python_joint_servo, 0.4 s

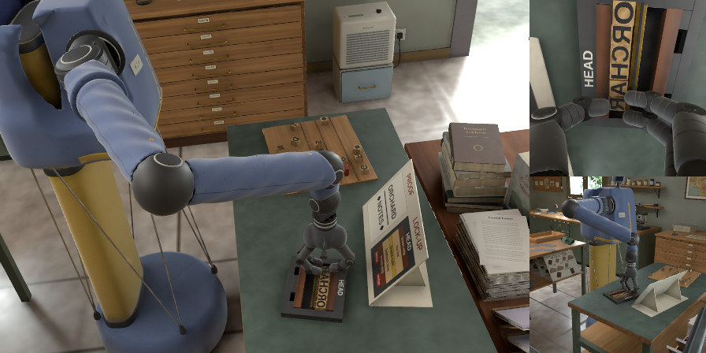R joints 102 64 -123 105 -67 -1 -41, 669 -515 33, 0 0 -100, -98 18 0, 18, tips 0 -22 159, 15 19 161, -15 19 161. Torso joints 783. Camera 592 -1601 1289, -5 77 -64, 100 0 -7
arm.servo_j([1.773, 1.125, -2.146, 1.829, -1.172, -0.020, -0.713])
arm.gripper.move(0.018)
arm.move_thumb(0.000, -0.022, 0.159)
arm.move_index(0.015, 0.019, 0.161)
arm.move_middle(-0.015, 0.019, 0.161)
torso.move(0.783)

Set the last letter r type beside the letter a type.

arm.servo_j([1.770, 1.127, -2.146, 1.826, -1.168, -0.021, -0.719])
arm.gripper.move(0.004)
arm.move_thumb(0.000, -0.018, 0.157)
arm.move_index(0.015, 0.015, 0.160)
arm.move_middle(-0.015, 0.016, 0.159)
